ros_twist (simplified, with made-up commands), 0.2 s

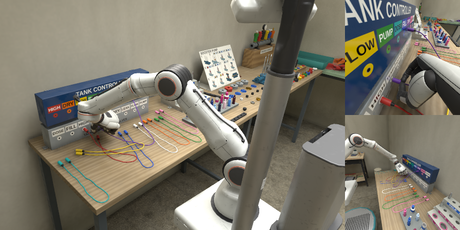R 795 149 35, 50 6 -86, 11 -99 0, 0, tips 24 55 155, 26 77 157, 9 62 93, -14 58 83, -31 58 75. Base. Camera -294 652 746, 66 -60 -46, -65 -76 6

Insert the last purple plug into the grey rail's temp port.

twist: {linear: {x: 0.018, y: 0.008, z: 0.007}, angular: {x: 0.00, y: 0.00, z: 0.00}}
gripper: {position: 0.000}
thumb: {thumb_x: 0.000, thumb_y: 0.000, thumb_z: 0.000}
index: {index_x: 0.000, index_y: 0.000, index_z: 0.000}
middle: {middle_x: 0.000, middle_y: 0.005, middle_z: -0.008}
ring: {ring_x: 0.000, ring_y: 0.001, ring_z: -0.007}
little: {little_x: -0.003, little_y: 0.005, little_z: -0.015}
cmd_vel: {linear: {x: 0.000, y: 0.000}, angular: {z: 0.00}}
